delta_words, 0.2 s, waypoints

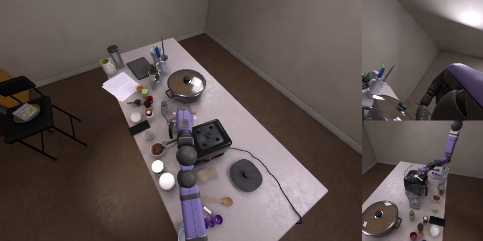R -8 562 365, -9 70 71, 4 -70 71, 0, tips 18 40 104, 20 52 102, 7 32 73, -8 29 66, -17 31 59. Base. Camera 841, 0 86 51, 100 0 0

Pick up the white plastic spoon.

R right 76 up 7 near 61 tipaway 0 open 1t501506496i500497498m500500500r500500499l501500501 B500500500
